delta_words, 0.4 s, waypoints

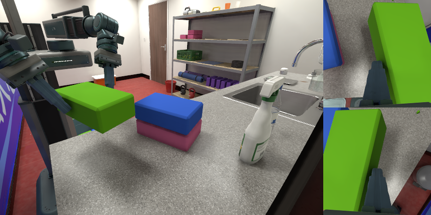R -258 175 370, 49 86 10, -42 34 -84, 0. L -174 174 491, 9 86 -50, -65 -33 -69, 0. Camera 378, 0 43 91, 100 1 0

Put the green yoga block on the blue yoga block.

R right 4 away 3 tipaway 0 L right 3 down 1 away 2 tipaway 0 open 1
